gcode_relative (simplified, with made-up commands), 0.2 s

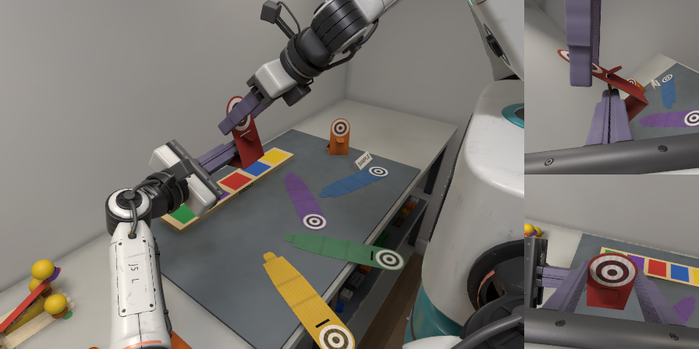R 520 -43 1156, 71 0 -71, 0 -100 -1, 67. L 522 -35 1102, 0 -100 -1, -84 0 -55, 0. Base. Camera 146 430 1412, 47 -70 -53, -83 -56 -1

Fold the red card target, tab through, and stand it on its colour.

T1 G91 G1 X0.0 Y0.0 Z0.0 A0.0 B0.0 C0.0 S60.8
T2 G91 G1 X0.0 Y0.0 Z0.0 A0.0 B0.0 C0.0 S0.5
M100 (base) 0.0 0.0 -4.2
